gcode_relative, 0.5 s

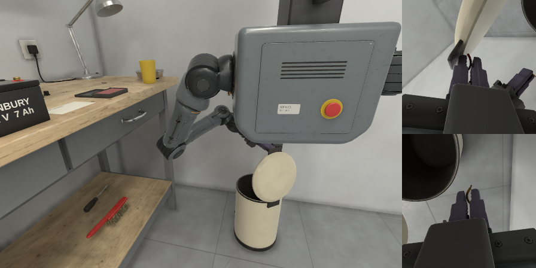R 491 -111 468, 3 4 -100, 99 -15 2, 9. L 317 -41 601, -9 -81 -58, 74 34 -58, 9. Base. Camera -579 200 1052, 92 9 -39, 9 -100 -3

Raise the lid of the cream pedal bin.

T1 G91 G1 X-44.1 Y42.3 Z-54.1 A2.0 B3.7 C0.5 S7.6
T2 G91 G1 X19.9 Y23.5 Z-93.5 A2.9 B0.2 C-0.1 S7.6
